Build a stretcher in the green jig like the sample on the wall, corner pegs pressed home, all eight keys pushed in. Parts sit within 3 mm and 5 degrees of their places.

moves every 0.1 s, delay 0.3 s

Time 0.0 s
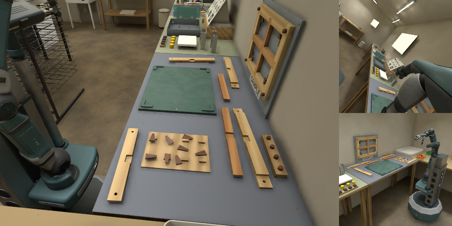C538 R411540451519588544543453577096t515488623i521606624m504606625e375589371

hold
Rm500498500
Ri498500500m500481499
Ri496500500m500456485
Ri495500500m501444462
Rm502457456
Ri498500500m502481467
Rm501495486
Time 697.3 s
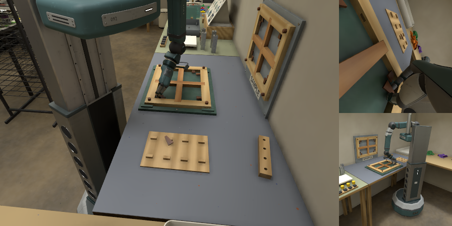C538 R487635457457590502488497401003t514532624i516558625m506544573e500499472

Rt501501500
R499501500500500500500
hold
hold
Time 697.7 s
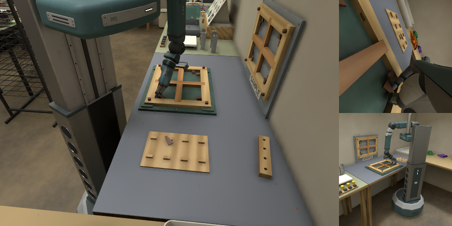C538 R487635457457590502489497401003t515533624i516558625m506544573e500499472

R500501500
R500501500500501499500
R500501500499503496500
R499501500499504494500
R499501500500503495500
hold
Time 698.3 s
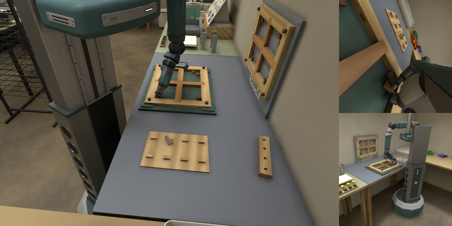C538 R487635457459591502488497401003t514533624i516558625m506544573e500499472

hold
R500500501
R500499501
hold
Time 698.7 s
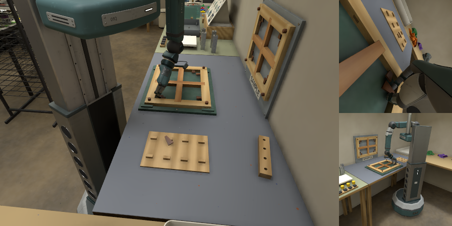C538 R487635457463593503484497401003t514533624i516558625m506544573e499498473

hold
hold
R501496499
R501492499500501500500
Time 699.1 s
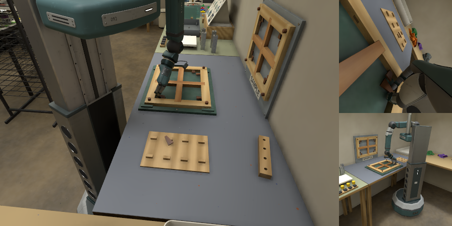C538 R487634458464593503484497401002t515533624i516557625m506543572e499498473

R501488500
R501485500
R500480500t500504500i501497500m500500502
R498477498
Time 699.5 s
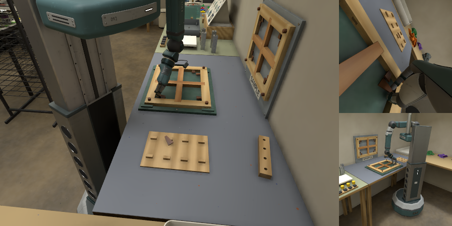C538 R487632457464593503483497401002t515533624i516557625m506543572e499495473

R488478489499502496500i501496500
R477484479499504491500t500504500i500496500
R469493473500504488500
R474499477500503490500t500503500
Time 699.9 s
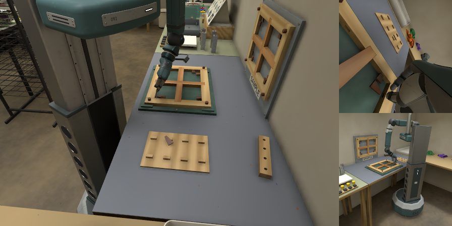C538 R487623457465593504483497402000t515536624i517554625m506543574e498485473

R487501488t500504500
hold
Rt500501500
Ri501497499m500500499
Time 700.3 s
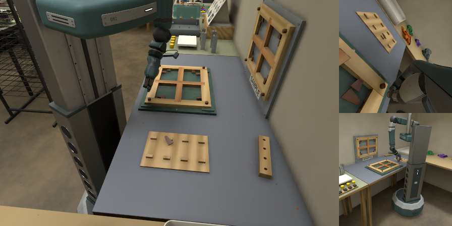C538 R476621448479598504478499403000t515539624i517552626m506543574e491481476

Rt500501499
R500496500501499501500t500500499i500499500
R501488500503497503500t500493500i499508501
R503484500507493505500t500483501i498519501
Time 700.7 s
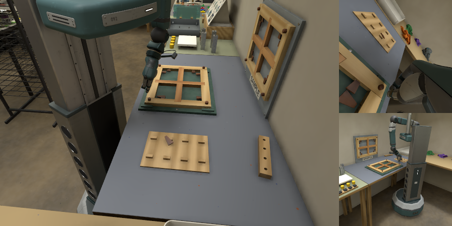C538 R476621447479598504478499403000t515539625i517552625m506543574e491481476

R505490500513487509500t500479500i499524499m500500501
R507498501517481511500
R508501502518479511500
R507501502518477510500
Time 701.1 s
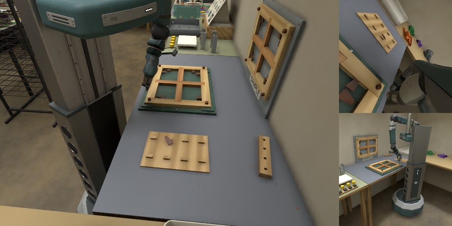C538 R477616448473596510485506401009t515529625i516563626m506543573e494475473

R506501502517476509500
R506501503517476507500
R506501503516475506500
R506501504516474505500
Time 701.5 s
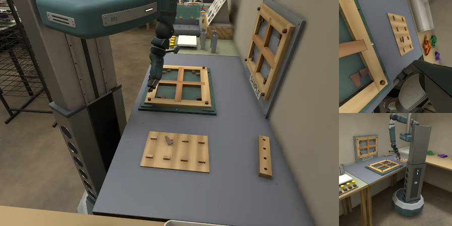C538 R479616449454586522514532406028t515517624i516577625m506543574e501472468

R506501504515473503500
R505501504514473502500
R505501505513472502500
R505500505512472501500
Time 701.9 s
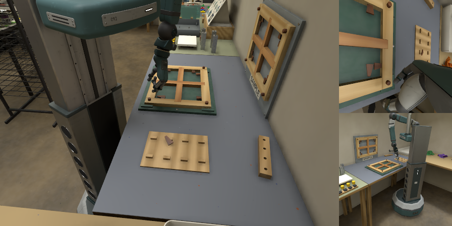C538 R481617450439576521542554427028t515517624i516577625m506543574e505472464

R505500505511471500500
R504500505511471499500
R504500505510471498500
R504499505509471498500
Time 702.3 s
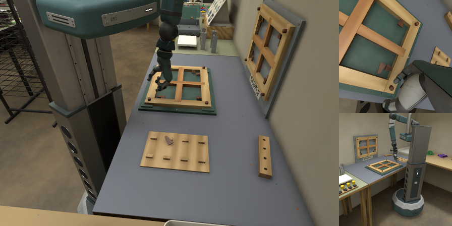C538 R483617452431572508565566461028t515517624i516577625m506543574e506471463

R503499505508471497500
R502501505508471497500
R502504504507471496500
R502510504505476497500
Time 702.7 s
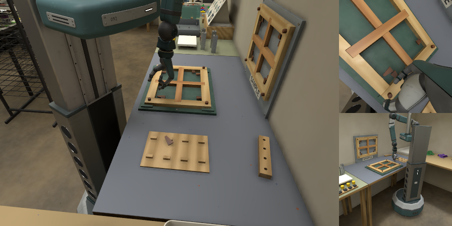C538 R485617453434575489575566502028t515517624i516577625m506543574e505470463

R501519502503485498500
R500521500501494499500
R500512500
hold
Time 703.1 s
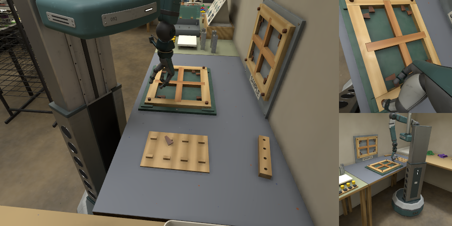C538 R487620455446579472571561535028t515517624i516577625m506543574e504475465

hold
R500507500
R501514500
R501514500
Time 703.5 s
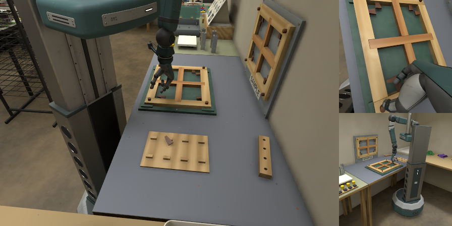C538 R487624454447580471570560538028t515517624i516577625m506543574e505478466

R501509500
R500504503
R501501507501499500500
R501500509i499502501
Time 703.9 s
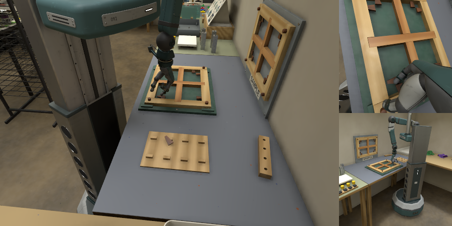C538 R487629455447580471570561538028t515517624i516577625m506543574e506483466

R501500508500500500500
R501501508
R502501508
R502500508i500504500
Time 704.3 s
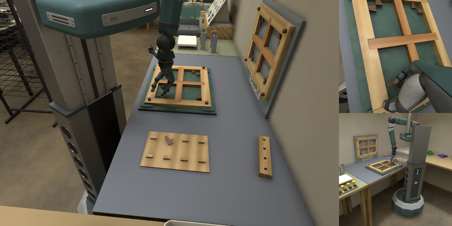C538 R487630457447580471570560539027t515517624i516575625m506543574e505483467

R501500508
R501501508i500505500
R501499508
R501491505
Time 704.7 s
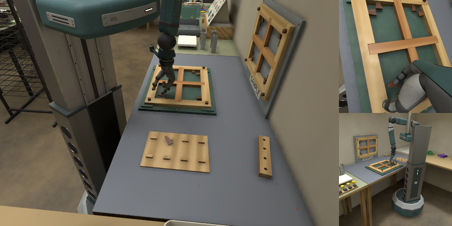C538 R488630461447580471570560538027t515517624i515575625m506543574e503482469

R500482502i500501500
R500479500i500498500
R500481499
R500488499
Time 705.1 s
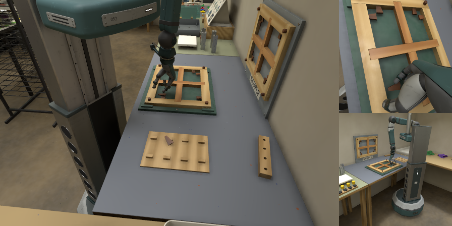C538 R489627463447580471570560538029t515517624i515579625m506543574e501479469

hold
hold
hold
R498505492500501500500
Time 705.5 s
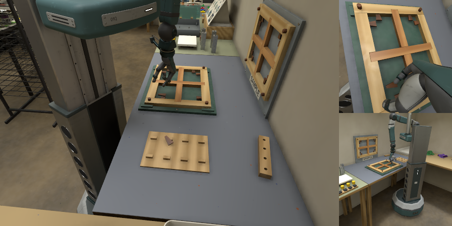C538 R489621463447580471570560538028t515517624i515577625m506543574e501473468

R497510483500503500500
R497512480500504500500
R497512482500503500500
R497512489500502500500
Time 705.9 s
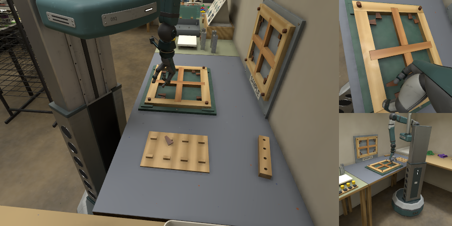C538 R488623460447580472571560537028t515517624i515577625m506543574e502476467

R499511495
R500511499
R500510500
R500506503
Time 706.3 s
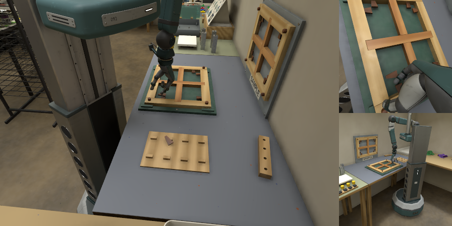C538 R487628455446580474572560534028t515517624i515577625m506543574e505481466

R501501507
R501500508
R501500508
R501500508
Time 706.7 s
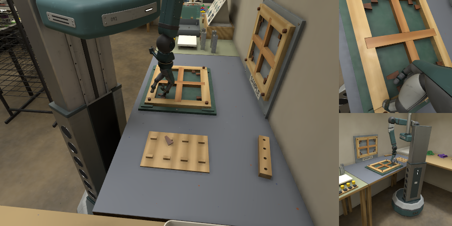C538 R487630456446580474572560534028t515517624i515577625m506543574e505484467

R501498508
R501491504
R500483499
R499480497
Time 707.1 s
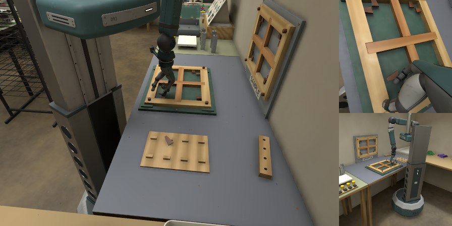C538 R488630460446580474572560534028t515517624i515577625m506543574e503483468

R499481497
R500488499
hold
hold
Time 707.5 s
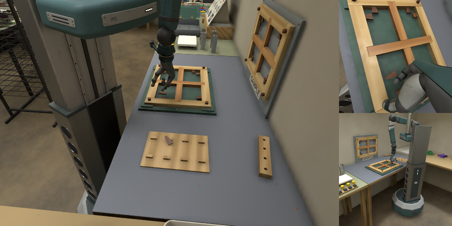C538 R488623459446580474572560534028t515517624i515577625m506543574e503476467

hold
Rt500499500i500501500
Rt500493501i500508501
Rt500483502i500519501
Rt500475500i500525499
Rt500478497i500520497
